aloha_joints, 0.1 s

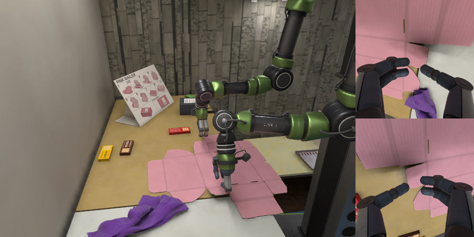R joints -12 3 90 -27 -93 -87, 501 -152 65, -2 24 -97, -14 96 24, 20, tips 0 -19 129, 12 18 131, -12 18 131. L joints -9 -4 98 -26 -99 -75, 456 181 66, 5 -23 -97, -14 96 -24, 20, tips 0 19 129, 12 -18 131, -12 -18 131. Torso joints 755. Base. Camera 575 854 643, 3 -90 -43, -100 -2 -4
[-0.159, -0.066, 1.705, -0.449, -1.734, -1.313, 0.16, 0.000, 0.019, 0.129, 0.012, -0.018, 0.131, -0.012, -0.018, 0.131, -0.210, 0.055, 1.571, -0.465, -1.621, -1.514, 0.16, 0.000, -0.019, 0.129, 0.012, 0.018, 0.131, -0.012, 0.018, 0.131, 0.755, 0.000, 0.000, 0.000]

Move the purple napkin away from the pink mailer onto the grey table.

[-0.115, -0.129, 1.766, -0.447, -1.733, -1.312, 0.16, 0.000, 0.019, 0.129, 0.012, -0.018, 0.131, -0.012, -0.018, 0.131, -0.264, 0.051, 1.577, -0.466, -1.625, -1.515, 0.16, 0.000, -0.019, 0.130, 0.012, 0.018, 0.131, -0.012, 0.019, 0.131, 0.755, 0.009, 0.003, -0.032]
